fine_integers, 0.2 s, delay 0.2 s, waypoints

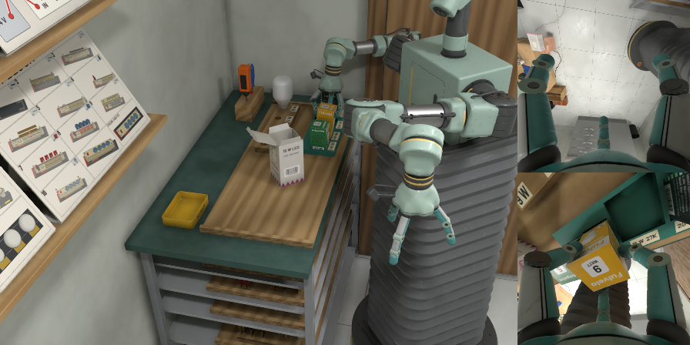R 147 -534 128, 16 4 -99, -98 14 -15, 63, tips 0 -43 146, 28 16 146, -37 22 146. L 423 438 357, 0 0 -100, 0 -100 0, 142, tips 0 82 147, 71 -41 147, -71 -41 147. Base. Camera 1047 1276 1241, -26 -78 -57, -93 36 -6
14665,-53357,12824,-19720,22576,-1155,6261,0,-4285,14636,2766,1580,14577,-3747,2153,14600,42338,43824,35678,31415,-3,-27,14210,0,8201,14657,7110,-4102,14653,-7110,-4103,14653,0,0,0

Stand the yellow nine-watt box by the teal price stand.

15568,-53232,12271,-20293,23258,-289,4822,0,-3530,14449,2261,1095,14472,-2802,1431,14399,42347,43783,35705,31406,-9,-9,14210,0,8202,14656,7111,-4103,14652,-7111,-4104,14652,41,42,1
